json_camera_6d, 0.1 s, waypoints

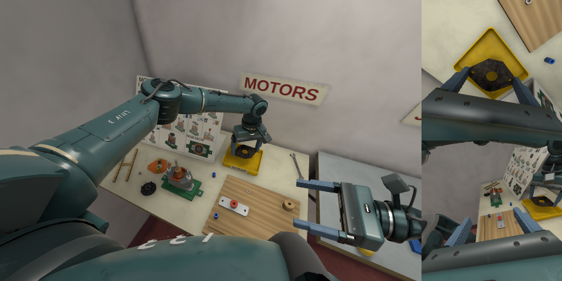R 204 139 366, -87 -5 50, 42 -63 66, 92. L 141 40 663, -1 73 68, -98 14 -16, 95. Base. Head 24 44. Camera 553, 0 -72 -69
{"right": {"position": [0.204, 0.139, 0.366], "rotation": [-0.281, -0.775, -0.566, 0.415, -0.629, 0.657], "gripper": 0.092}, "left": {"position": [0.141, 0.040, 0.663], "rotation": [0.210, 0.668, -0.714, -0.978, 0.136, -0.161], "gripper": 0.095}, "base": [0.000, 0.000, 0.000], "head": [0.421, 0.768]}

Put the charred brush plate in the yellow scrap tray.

{"right": {"position": [0.204, 0.139, 0.365], "rotation": [-0.279, -0.776, -0.565, 0.418, -0.628, 0.656], "gripper": 0.092}, "left": {"position": [0.141, 0.044, 0.669], "rotation": [0.217, 0.671, -0.709, -0.976, 0.142, -0.164], "gripper": 0.085}, "base": [0.000, 0.000, 0.000], "head": [0.414, 0.753]}
